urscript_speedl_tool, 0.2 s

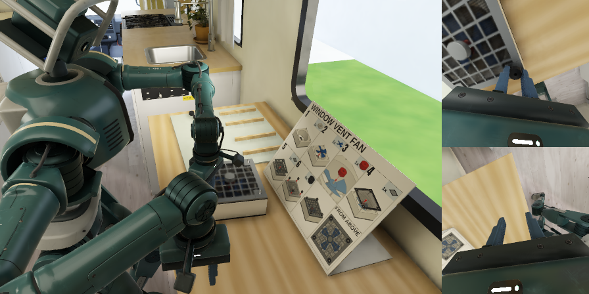R -43 514 323, 0 100 2, -99 0 -15, 43. L -37 587 630, 0 100 0, -45 0 -89, 24. Base. Camera 1543, 0 56 83, 100 0 0

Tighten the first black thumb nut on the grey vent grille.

speedl(in_tool([0.000, 0.000, 0.000, 0.00, 0.00, 0.00]), a=5) # right
rq_move(156) # right
speedl(in_tool([0.000, 0.000, 0.000, -0.01, -0.03, 2.24]), a=5) # left
rq_move(221) # left
set_base([0.000, 0.000, 0.00])
